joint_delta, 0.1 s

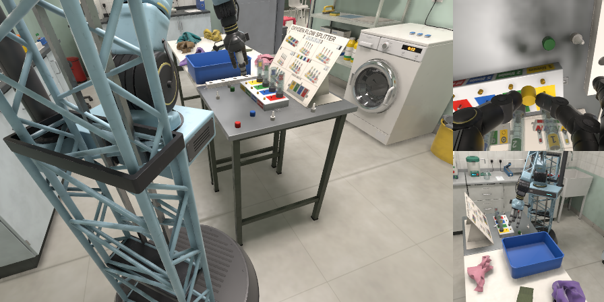R joints -10 32 -5 106 -18 35 -8, 740 13 920, 15 -21 -97, 88 48 4, 17, tips 0 -21 175, 30 97 176, 0 19 177, -30 95 177. Torso joints 463. Base. Camera -334 -398 1290, 72 35 -60, 40 -91 -5

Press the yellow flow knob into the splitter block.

R582535563461486460335485t500522490i500499500m500466483r500500500 B500500500
